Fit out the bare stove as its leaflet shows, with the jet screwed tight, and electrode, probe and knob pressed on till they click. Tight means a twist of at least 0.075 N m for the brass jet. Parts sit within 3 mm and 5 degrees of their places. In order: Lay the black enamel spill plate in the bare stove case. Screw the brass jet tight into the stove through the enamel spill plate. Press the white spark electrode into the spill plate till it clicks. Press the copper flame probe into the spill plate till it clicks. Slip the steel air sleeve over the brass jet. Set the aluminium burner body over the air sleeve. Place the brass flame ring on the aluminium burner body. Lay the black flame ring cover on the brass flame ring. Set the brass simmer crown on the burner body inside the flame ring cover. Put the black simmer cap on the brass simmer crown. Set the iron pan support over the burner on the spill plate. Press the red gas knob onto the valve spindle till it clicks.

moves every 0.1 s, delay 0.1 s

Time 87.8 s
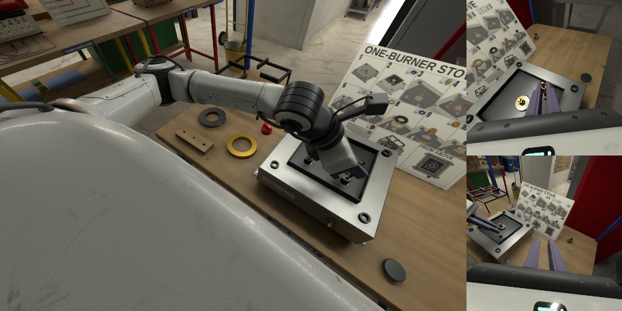C554 R625546256517556581598500480019e595537135 L574588305574568496495499400011e459553342

L499505501
L500506500
L500506500
L499507500
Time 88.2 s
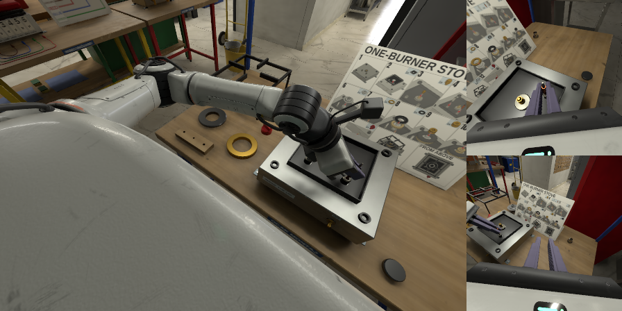C554 R625546256517556581598500480019e595537135 L574590305573568496495500400011e458554342

L499508501
L499509501
L499509501
hold
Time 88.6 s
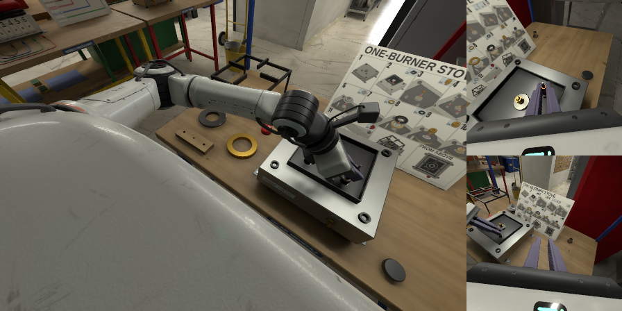C554 R625546256517556581598500480019e595537135 L574592305574567496494500400011e458555341

hold
L499508501
L499510501
L499512501
L499514501
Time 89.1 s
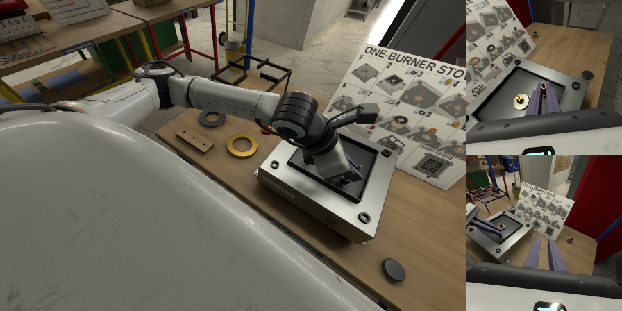C554 R625546256517556581598500480019e595537135 L575592305574567496494500400011e458555341

L499514501
L499512501
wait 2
L499509501
L499506501
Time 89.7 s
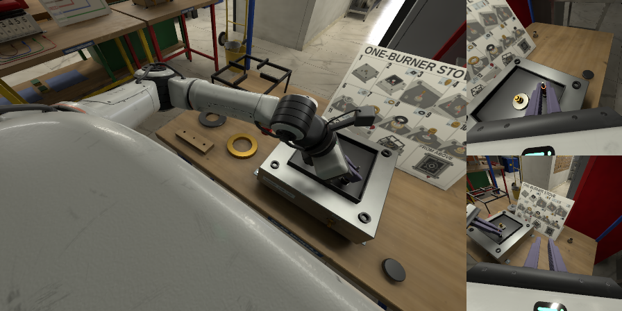C554 R625546256517556581598500480019e595537135 L575593305575567496494500400011e457556341

L499503501
L499501501
L499499501
L499498501
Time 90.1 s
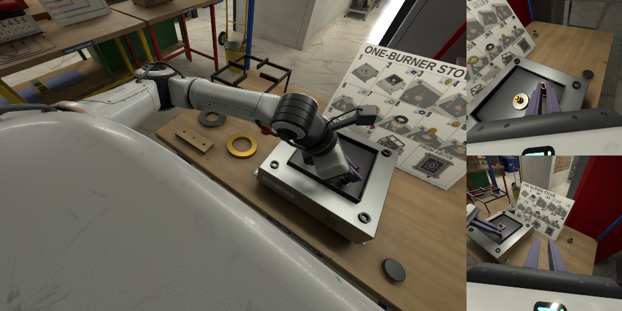C554 R625546256517556581598500480019e595537135 L574593305574567496494500400011e458556341

hold
hold
hold
L498499501500500500519
hold
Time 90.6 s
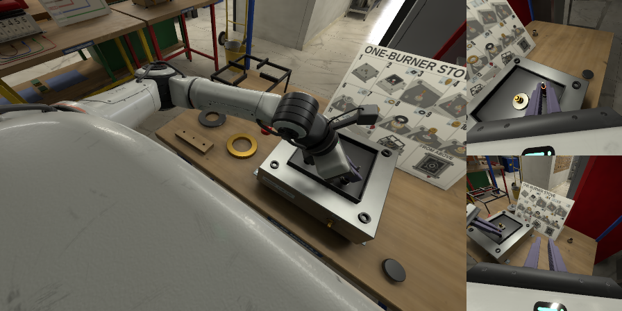C554 R625546256517556581598500480019e595537135 L574593305573568496495499400011e458556341

L498500501
hold
hold
hold
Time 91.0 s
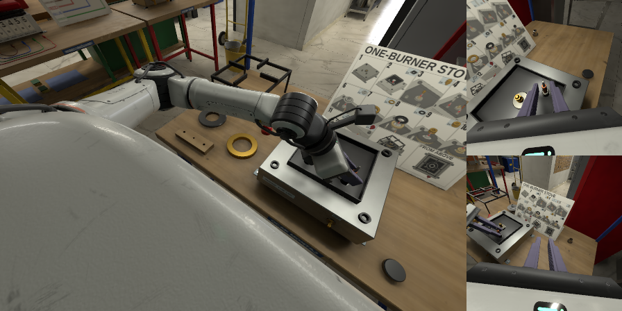C554 R625546256517556581598500480019e595537135 L574593305573568495495499400030e457556341

hold
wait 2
R506508505500501500539 L497489500e498490503
R513517511500502500500 L492477501
R520525518500503500500 L488470502
